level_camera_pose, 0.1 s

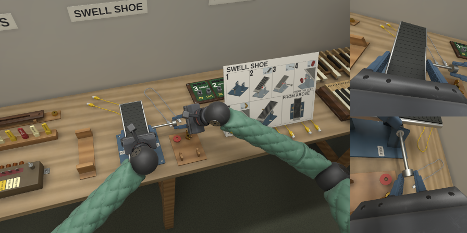R 20 811 649, -68 66 33, -21 -60 77, 27. L -134 781 582, -24 43 87, 96 1 27, 94. Base. Camera 881, 1 77 64, 100 -2 0
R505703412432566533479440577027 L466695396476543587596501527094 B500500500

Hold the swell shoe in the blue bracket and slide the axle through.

R504703412432565533479440577000 L466695395476543587596501527084
